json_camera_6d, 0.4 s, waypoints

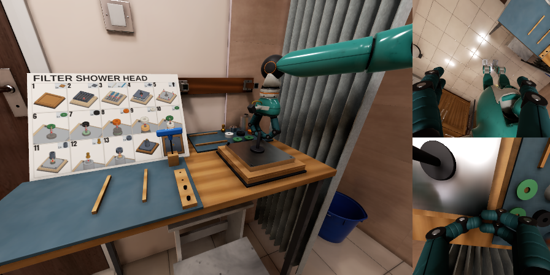R 207 2 544, 1 92 39, -52 -33 79, 0, tips 0 -8 130, 12 8 131, -12 4 130. L -298 -93 -136, 0 93 37, 62 -29 73, 126, tips 0 75 145, 12 -74 147, -12 -74 147. Base. Head -52 22. Camera 252, 0 -93 -37
{"right": {"position": [0.207, 0.002, 0.544], "rotation": [-0.857, 0.208, -0.472, -0.516, -0.334, 0.789], "gripper": 0.000, "thumb": [0.000, -0.008, 0.130], "index": [0.012, 0.008, 0.131], "middle": [-0.012, 0.004, 0.130]}, "left": {"position": [-0.298, -0.093, -0.136], "rotation": [-0.783, -0.228, 0.578, 0.622, -0.293, 0.727], "gripper": 0.126, "thumb": [0.000, 0.075, 0.145], "index": [0.012, -0.074, 0.147], "middle": [-0.012, -0.074, 0.147]}, "base": [0.000, 0.000, 0.000], "head": [-0.900, 0.383]}

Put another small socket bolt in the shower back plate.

{"right": {"position": [0.207, 0.007, 0.546], "rotation": [-0.857, 0.208, -0.472, -0.516, -0.333, 0.789], "gripper": 0.000, "thumb": [0.000, -0.008, 0.130], "index": [0.012, 0.007, 0.131], "middle": [-0.012, 0.005, 0.130]}, "left": {"position": [-0.298, -0.093, -0.136], "rotation": [-0.783, -0.228, 0.578, 0.622, -0.293, 0.726], "gripper": 0.126, "thumb": [0.000, 0.075, 0.145], "index": [0.012, -0.074, 0.147], "middle": [-0.012, -0.074, 0.147]}, "base": [0.000, 0.000, 0.000], "head": [-0.899, 0.383]}
